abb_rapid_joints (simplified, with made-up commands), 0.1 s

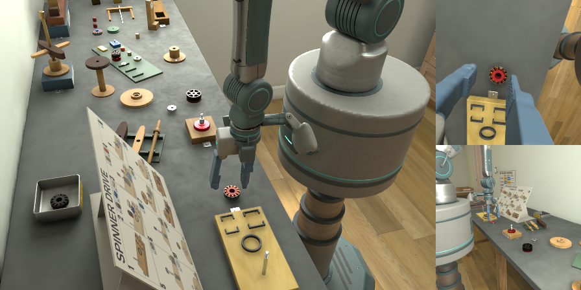R joints -27 41 141 6 -1 -67, 320 149 43, -1 -1 -100, -100 3 1, 55. Torso joints 260. Base. Camera 501 797 704, -14 -76 -64, -99 17 2
MoveAbsJ [-27.3,40.7,140.5,5.9,-0.8,-66.9], v10, fine, tool0;
g_MoveTo 54.6;
Set_torso [260.0];
Set_base [0.0,0.0,0.0];

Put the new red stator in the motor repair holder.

MoveAbsJ [-27.6,44.3,139.4,-0.1,-3.4,-56.7], v300, fine, tool0;
